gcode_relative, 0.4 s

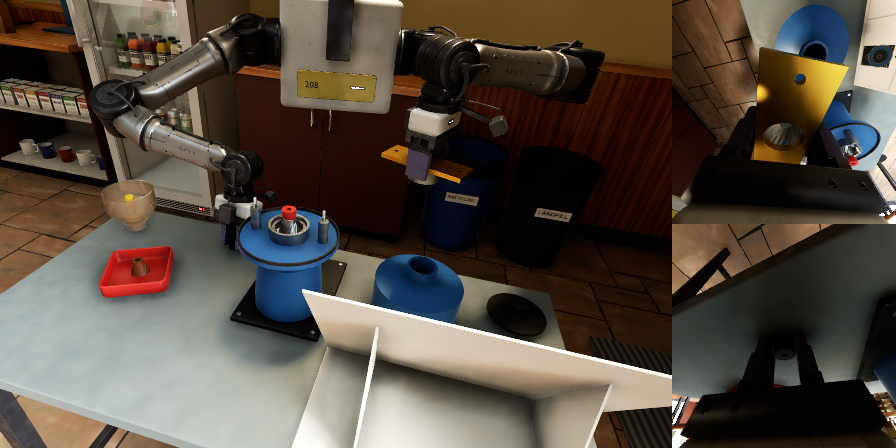R 432 -203 20, 23 -11 -97, 42 91 0, 28. L 510 179 275, 0 0 -100, 82 -58 0, 58. Camera 1156 25 552, -84 0 -54, -4 100 6

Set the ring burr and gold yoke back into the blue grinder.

T1 G91 G1 X0.2 Y0.4 Z10.1 A0.0 B0.0 C0.0 S38.5
T2 G91 G1 X3.5 Y-10.8 Z0.9 A0.0 B0.0 C0.5 S46.9
